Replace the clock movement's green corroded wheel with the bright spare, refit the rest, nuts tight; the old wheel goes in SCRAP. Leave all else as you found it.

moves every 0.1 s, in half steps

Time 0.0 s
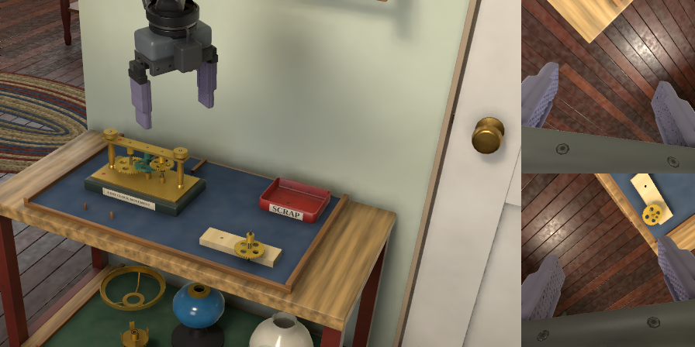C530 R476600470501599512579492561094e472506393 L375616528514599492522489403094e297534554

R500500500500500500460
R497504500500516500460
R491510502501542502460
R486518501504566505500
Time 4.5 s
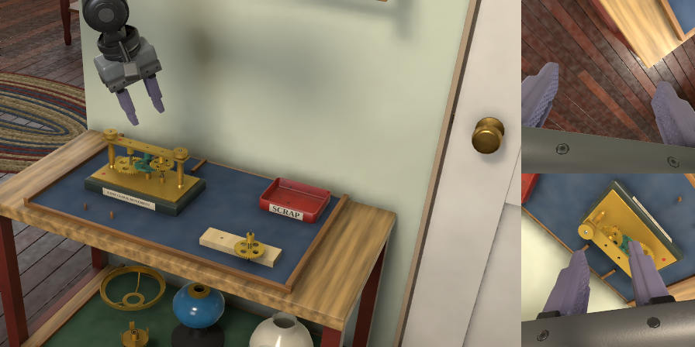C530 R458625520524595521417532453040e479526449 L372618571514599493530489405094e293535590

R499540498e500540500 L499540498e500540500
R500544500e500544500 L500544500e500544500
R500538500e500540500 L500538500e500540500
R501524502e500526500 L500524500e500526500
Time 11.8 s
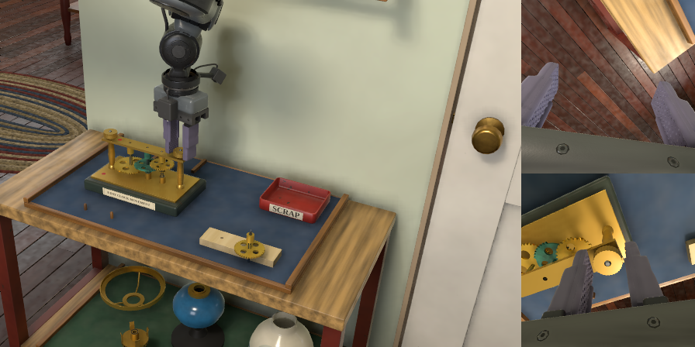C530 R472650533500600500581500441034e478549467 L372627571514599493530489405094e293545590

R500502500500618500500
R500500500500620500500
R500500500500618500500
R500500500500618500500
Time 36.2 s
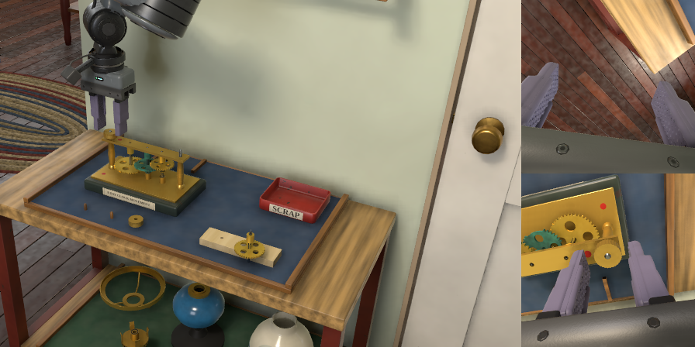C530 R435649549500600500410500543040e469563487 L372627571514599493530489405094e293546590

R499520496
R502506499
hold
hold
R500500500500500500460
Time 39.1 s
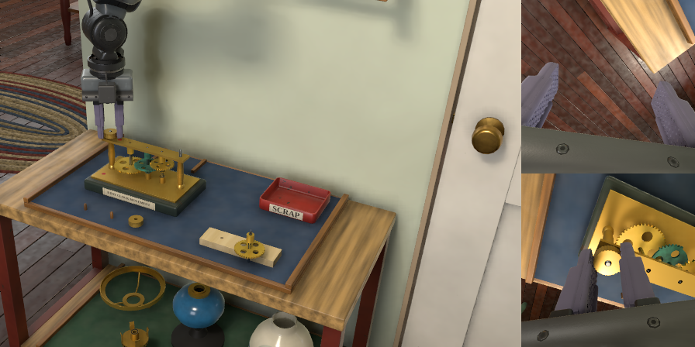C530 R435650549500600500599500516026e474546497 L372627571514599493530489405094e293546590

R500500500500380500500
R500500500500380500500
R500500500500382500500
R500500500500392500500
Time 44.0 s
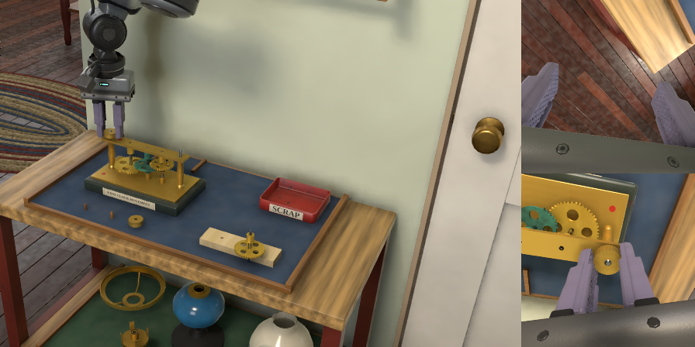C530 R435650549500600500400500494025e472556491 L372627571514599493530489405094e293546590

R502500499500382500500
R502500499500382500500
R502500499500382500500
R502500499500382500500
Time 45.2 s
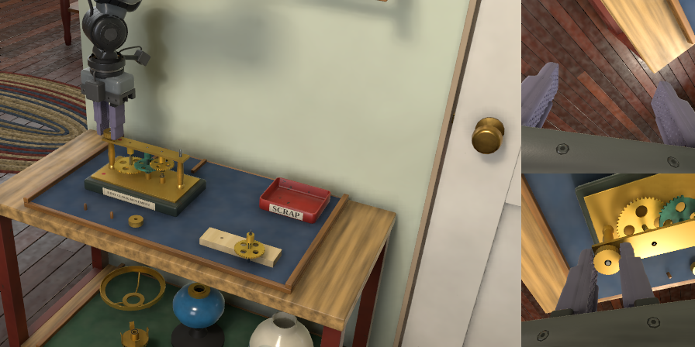C530 R435650549500600500592500461025e474547496 L372627571514599493530489405094e293546590

R500500500500382500500
R500500500500380500500e501478514
R500500500500380500500
R500500500500382500500
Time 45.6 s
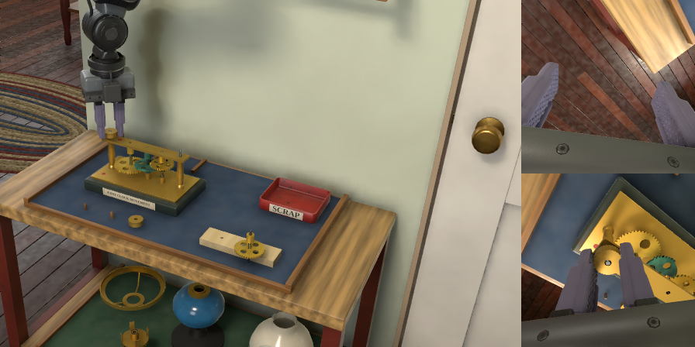C530 R435650549500600500593500538025e474543499 L372627571514599493530489405094e293546590

R500500500500382500500
R500500500500382500500
R500500500500392500500
R500500500500436500500
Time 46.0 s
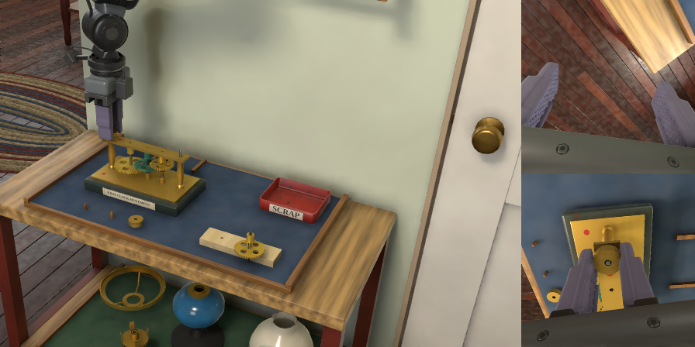C530 R435650549500600500526500597025e474540501 L372627571514599493530489405094e293546590

R500500500500478500500
hold
hold
R500500500500500500510
R500500500500500500509
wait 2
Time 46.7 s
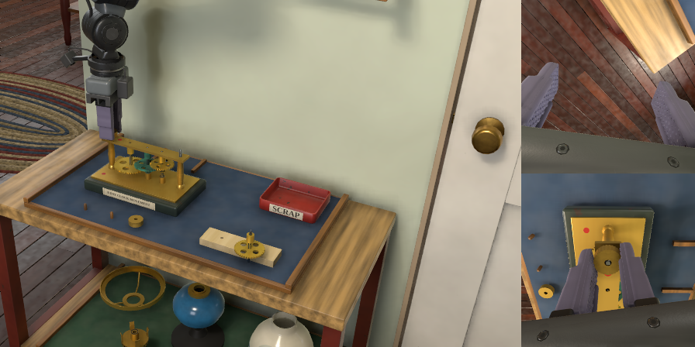C530 R435650549500600500522500598025e474540501 L372627571514599493530489405094e293546590

hold
hold
R500500500500512500500
R500500500500556500500
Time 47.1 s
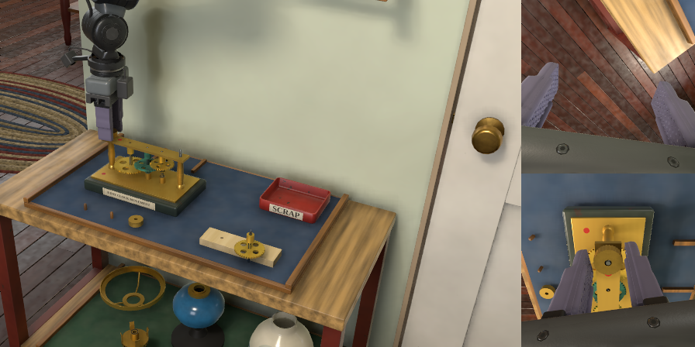C530 R435650549500600500526500597034e474540501 L372627571514599493530489405094e293546590

R500500500500598500500
R500500497500616500500e500512493
R500500500500618500500
R500500500500618500500
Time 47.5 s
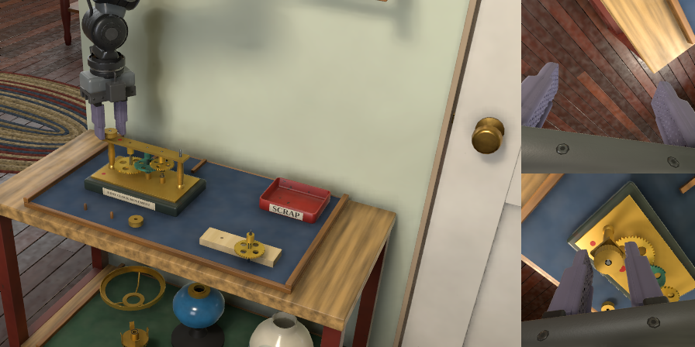C530 R435650549500600500588500548034e474543499 L372627571514599493530489405094e293546590

R500500500500618500500
R500500500500618500500
R500500500500618500500
R500500500500618500500e498512494
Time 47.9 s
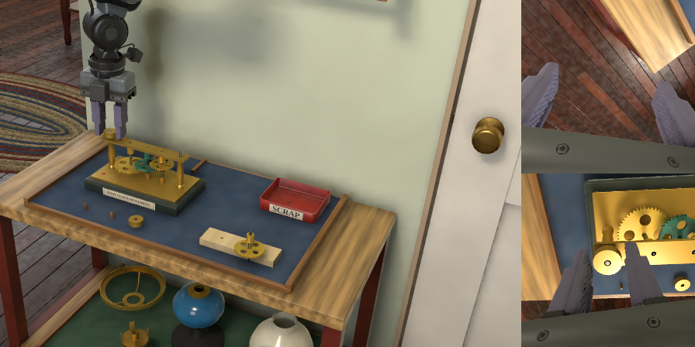C530 R435650549500600500593500462034e474547496 L372627571514599493530489405094e293546590

R500500500499618498500
R500500500500618500500
R498500501500620500500
R500502500500618500500
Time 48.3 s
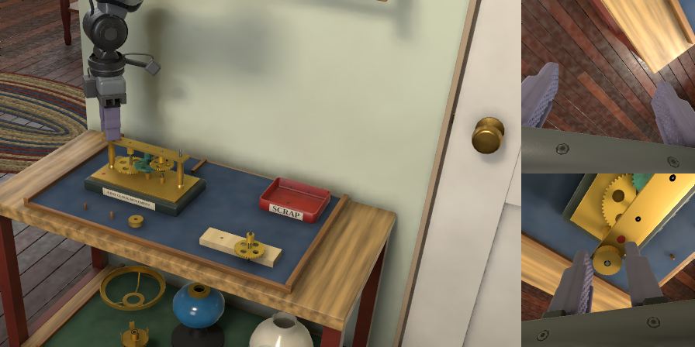C530 R435650549500600500528500404034e473550494 L372627571514599493530489405094e293546590

R500502500500618500500e498510497
R502500499500618500500
R500498500500618500500
R500500500500620500500
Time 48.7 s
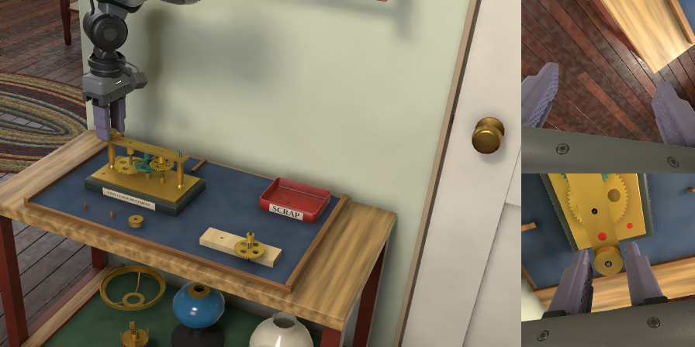C530 R435650549500600500443500418034e473552493 L372627571514599493530489405094e293546590

R500500500500620500500
R500500500500618500500e496510495
R500500500500618500500
R500500500498618501500
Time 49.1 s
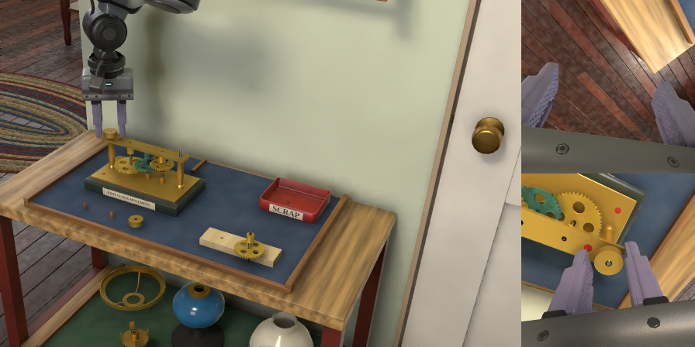C530 R435650549500600500400500494034e472555491 L372627571514599493530489405094e293546590

R500502500498606501500
R500500500500564500500
hold
R500500500
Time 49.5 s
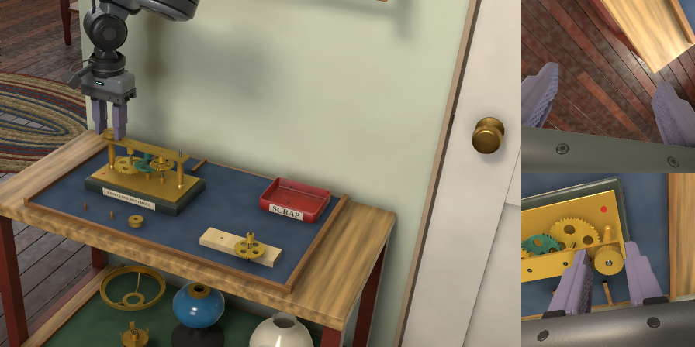C530 R435650549500600500410500543034e471557490 L372627571514599493530489405094e293546590

R500500500500500500500
hold
hold
R500500500500500500466
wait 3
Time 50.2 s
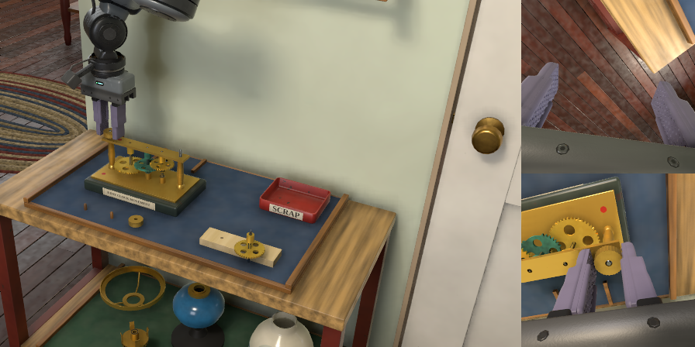C530 R435650549500600500410500543026e471557490 L372627571514599493530489405094e293546590

hold
hold
R500500500500488500500
R500500500500444500500
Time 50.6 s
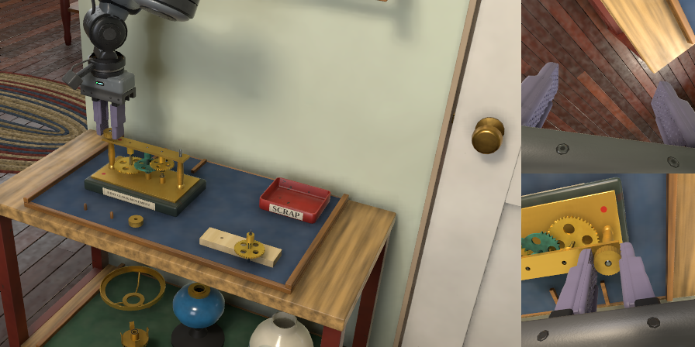C530 R435650549500600500406500535026e471557490 L372627571514599493530489405094e293546590

R500502500500402500500e505484509
R500502500500386500500
R500502500500382500500
R500502500500382500500
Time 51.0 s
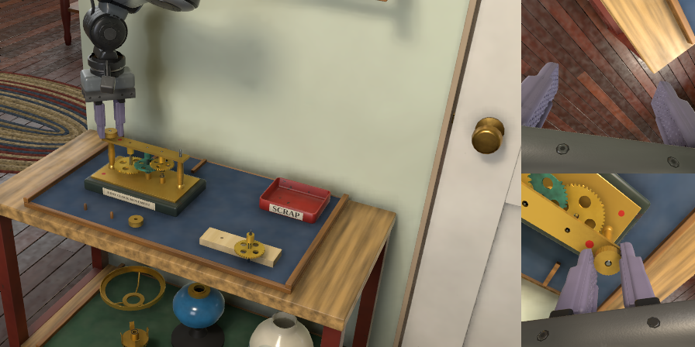C530 R435650549500600500412500452026e472554492 L372627571514599493530489405094e293546590

R500502500500382500500
R500502500500382500500e505484509
R500500500500382500500
R500500500500380500500
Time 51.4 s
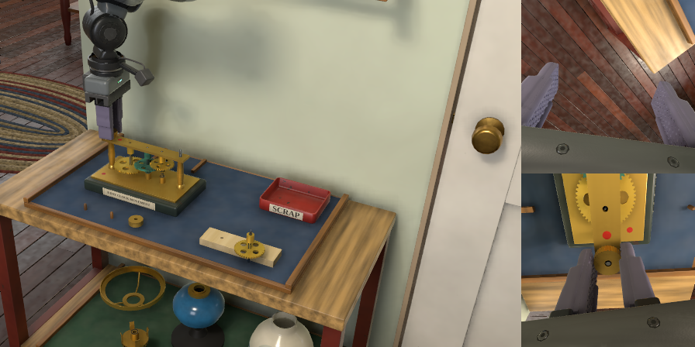C530 R435650549500600500483500402026e473551494 L372627571514599493530489405094e293546590

R500500500500382500500
R500500500500382500500
R500500500500380500500e503480510
R500500500500380500500
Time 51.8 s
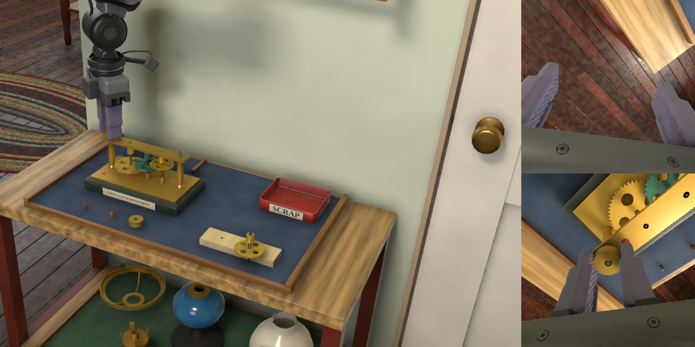C530 R435650549500600500566500425026e473548496 L372627571514599493530489405094e293546590

R500500500500382500500
R500500500500382500500
R500500500500382500500
R500500500498380501500
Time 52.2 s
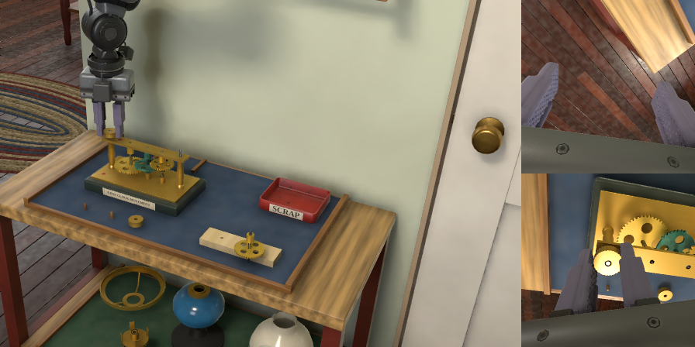C530 R435650549500600500600500505026e474545497 L372627571514599493530489405094e293546590

R502500499498382501500e501480512
R502500499500382500500
R502500499500380500500
R502500499500380500500
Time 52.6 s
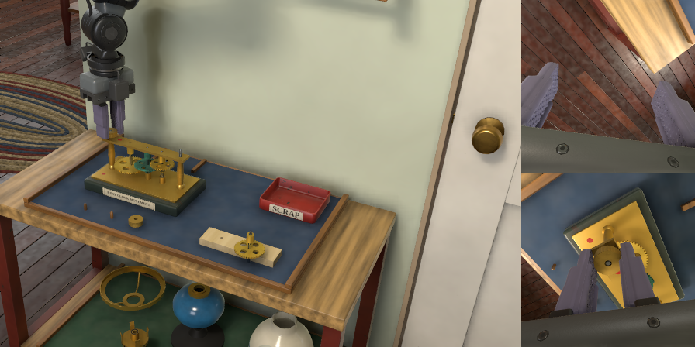C530 R435650549500600500558500581026e474542500 L372627571514599493530489405094e293546590

R502500499500394500500
R502500499500436500500
hold
hold
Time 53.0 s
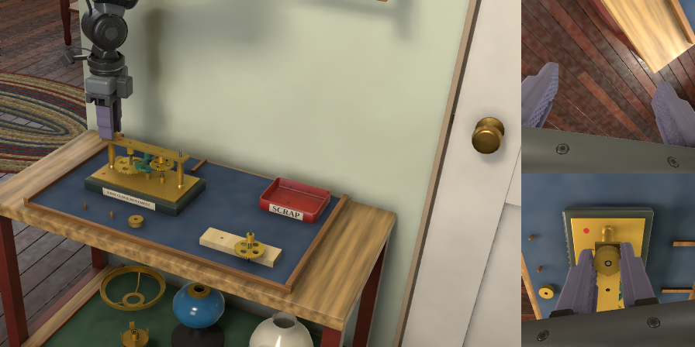C530 R435650549500600500522500597026e474540501 L372627571514599493530489405094e293546590

R502500499500500500510
R502500499500500500508
hold
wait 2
R498500501500530500500e500498503
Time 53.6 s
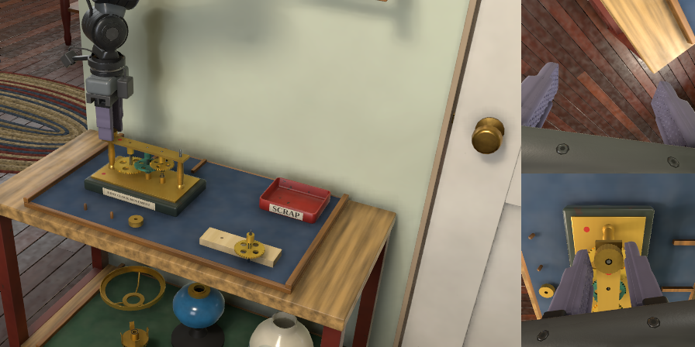C530 R435650549500600500522500597034e474540500 L372627571514599493530489405094e293546590

R498500501500578500500
R498500501500608500500
R500500500500616500500
R500500500500618500500
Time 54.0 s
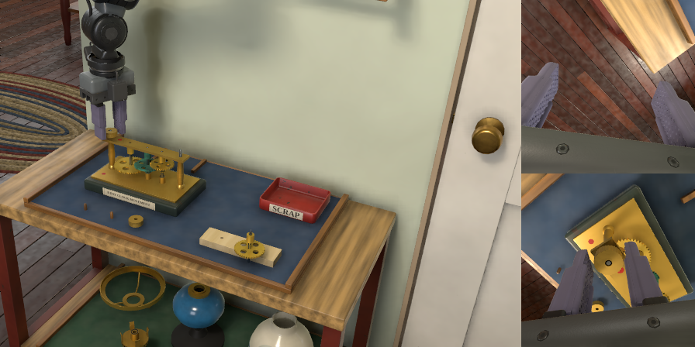C530 R435650549500600500581500559034e474543499 L372627571514599493530489405094e293546590

R502500499500618500500
R500500500500616500500e500510493
R500500500500616500500
R500500503500616500500
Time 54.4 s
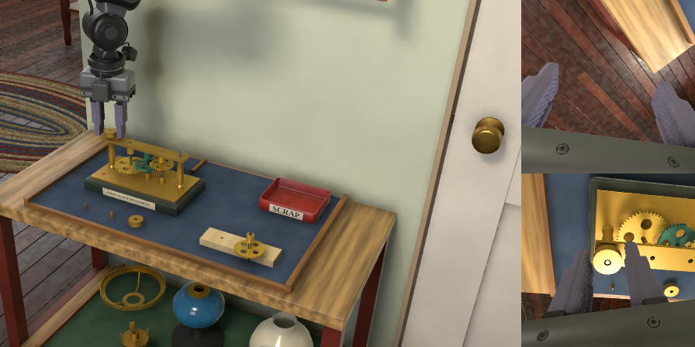C530 R435650549500600500599500486034e474545497 L372627571514599493530489405094e293545590

R500502500500616500500
R500500500500616500500
R500500500500618500500
R500500500500618500500e498510497
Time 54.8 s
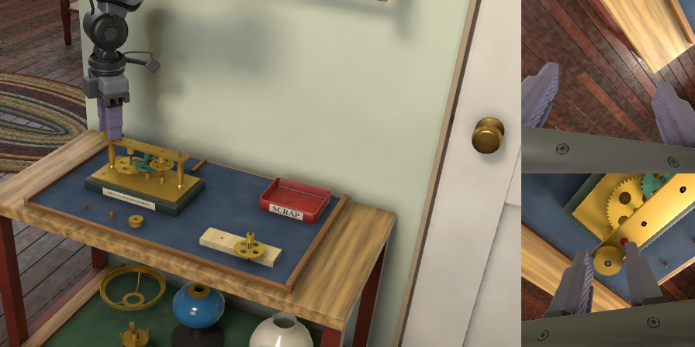C530 R435650549500600500542500409034e473549494 L372627571514599493530489405094e293545590

R500500500500616500500
R500500500500616500500
R500500500499616498500
R500500500499616498500
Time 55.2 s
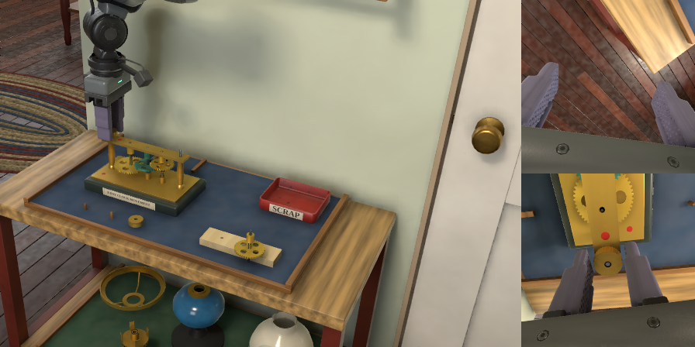C530 R435650549500600500457500410034e473552493 L372627571514599493530489405094e293546590

R498500501500618500500
R500500500500618500500e500508493
R500500500500616500500
R500500500500616500500
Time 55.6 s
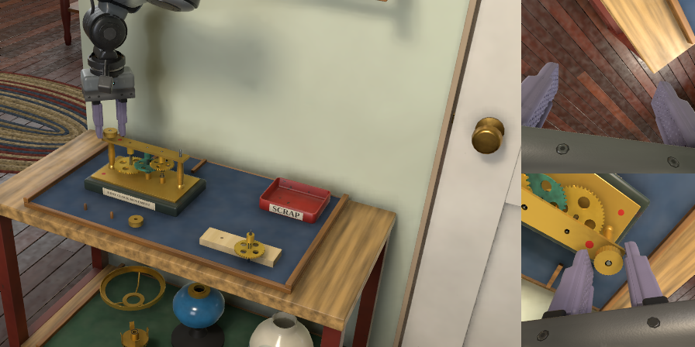C530 R435650549500600500403500476034e472555492 L372627571514599493530489405094e293546590

R499502498500616500500
R500500500500586500500
R500500500500538500500
R500500500500510500500
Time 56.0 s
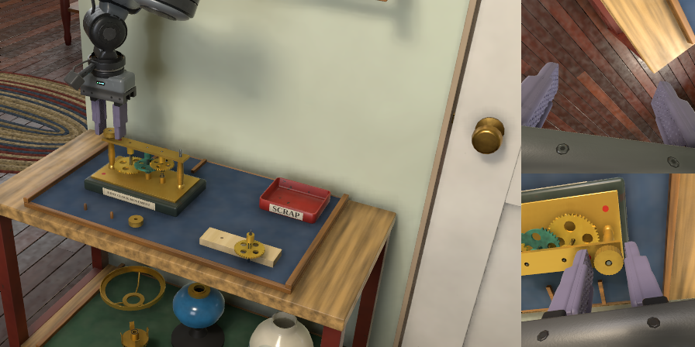C530 R435650549500600500407500536034e471557490 L372627571514599493530489405094e293546590

hold
R500500500500498500466
hold
hold
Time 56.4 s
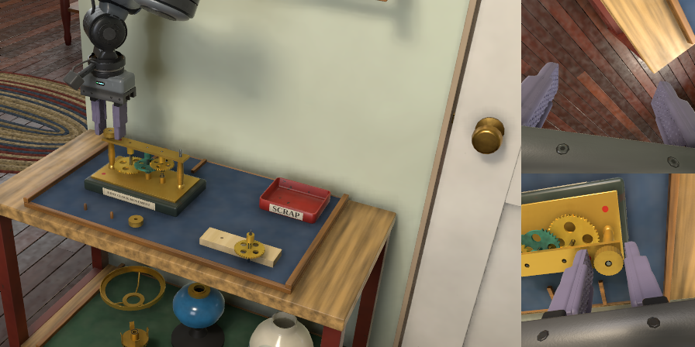C530 R435650549500600500407500536030e471557490 L372627571514599493530489405094e293546590

hold
hold
R500498500500470500500
R500496500500422500500e505484506
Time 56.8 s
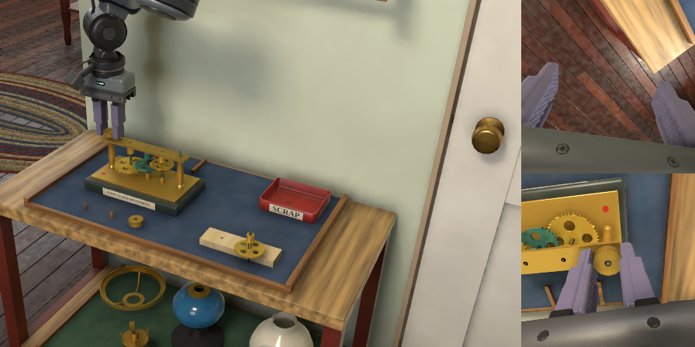C530 R435650549500600500404500528026e471557491 L372627571514599493530489405094e293546590

R500494500500392500500
R500494500500384500500
R500494500500384500500
R500494500500384500500
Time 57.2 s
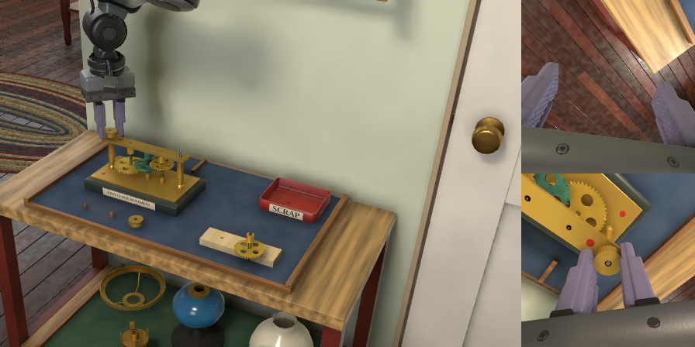C530 R435650549500600500410500457026e472554492 L372627571514599493530489405094e293545590

R500494500500382500500e506480508
R500494500500382500500
R500494500500384500500
R500494500500384500500
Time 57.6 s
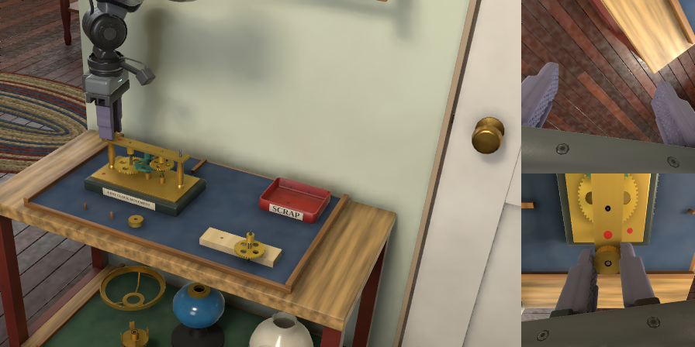C530 R435650549500600500487500401026e473551494 L372627571514599493530489405094e293545590

R500494500500382500500
R500494500500382500500e505480509
R500494500500384500500
R500494500500384500500
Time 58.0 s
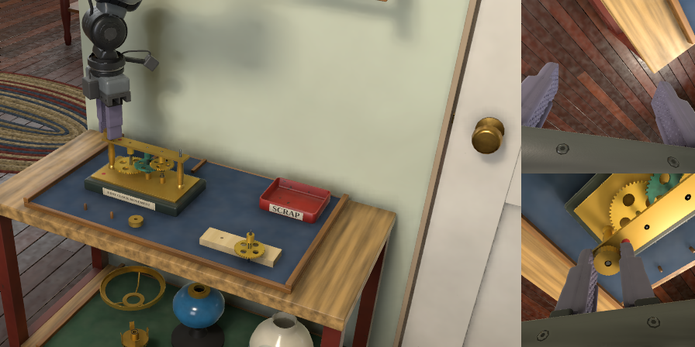C530 R435650549500600500568500427026e474548496 L372627571514599493530489405094e293546590

R500494500500382500500
R500494500500382500500
R500494500500384500500e501480512
R500494500500384500500
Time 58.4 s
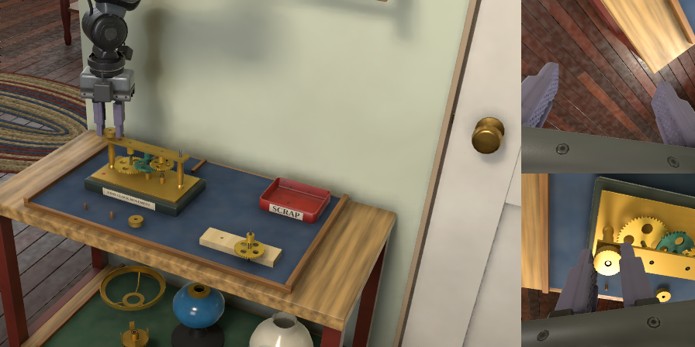C530 R435650549500600500600500496026e474545497 L372627571514599493530489405094e293546590

R500494500500382500500
R500494500500382500500
R500494500500384500500
R502498499500384500500e500480513
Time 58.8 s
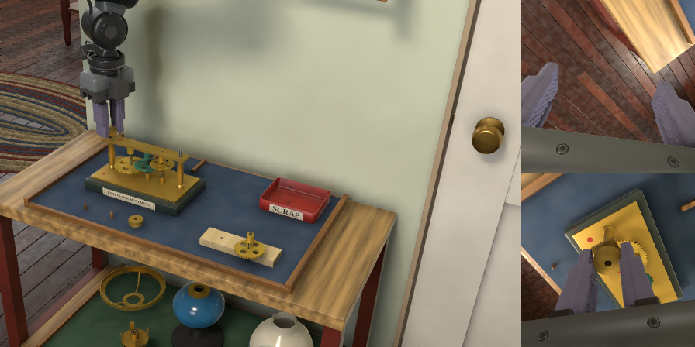C530 R435649549500600500566500575026e474541499 L372627571514599493530489405094e293546590

R502500499499414498500
R500500500500462500500
hold
R502500499
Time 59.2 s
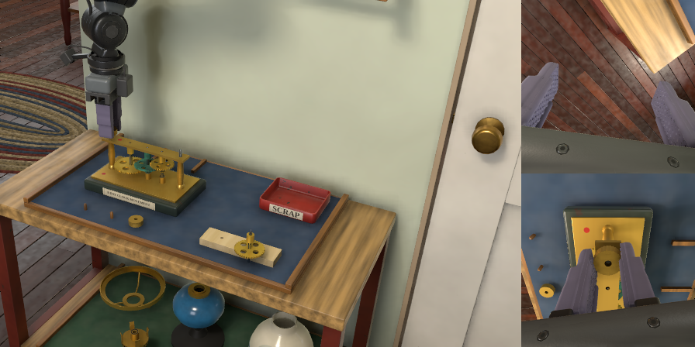C530 R435649549500600500522500597026e474539501 L372627571514599493530489405094e293546590

hold
R500494500
R500486500
R500482500
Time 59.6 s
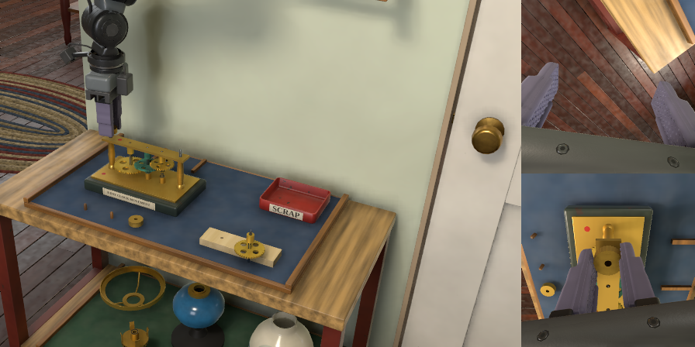C530 R435648549500600500523500597026e474539500 L372627571514599493530489405094e293546590

R499480498502502499500
R494482489511512494500
R487488477524526492500
R477504457530542492500
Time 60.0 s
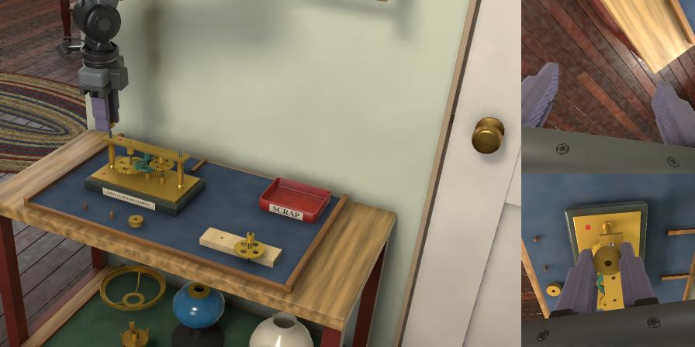C530 R434644547504600509532490594026e477538495 L372627571514599493530489405094e293546590

R468524439530556497500
R463544432518562504500
R464558430500558513500
R468570439483550518500
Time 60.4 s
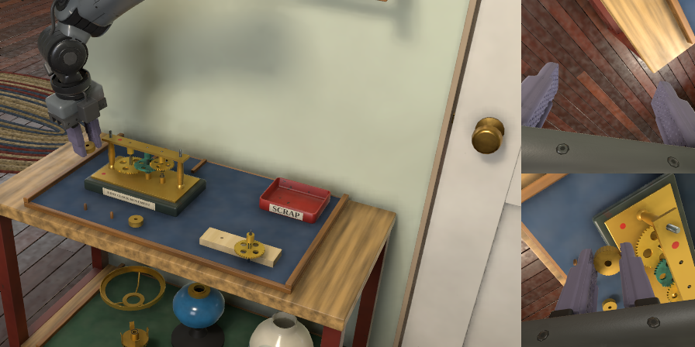C530 R426653533508598518569481570026e477545486 L372627571514599493530489405094e293546590

R474580447475542517500
R480578460477530513500e478538527
R486570475485516509500
R494556489491506505500
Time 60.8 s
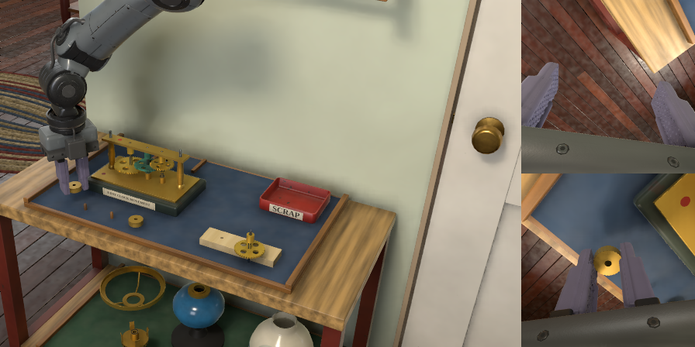C530 R421669524501600501585499553026e473554491 L372627571514599493530489405094e293545590

R499540496
R500522500
hold
hold
